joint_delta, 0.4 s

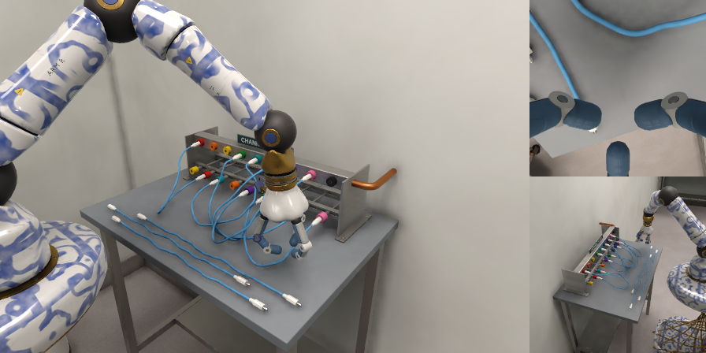R joints 7 43 -40 102 37 42 -15, 454 -306 75, 6 -10 -99, 63 -77 12, 28, tips 0 -22 133, 19 11 132, -19 11 132. Torso joints 551. Base. Camera -45 -648 511, 71 58 -41, 63 -78 0

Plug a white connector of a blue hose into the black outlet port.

R575549503469529565548501t500501499i501500500m499500500 B500500500
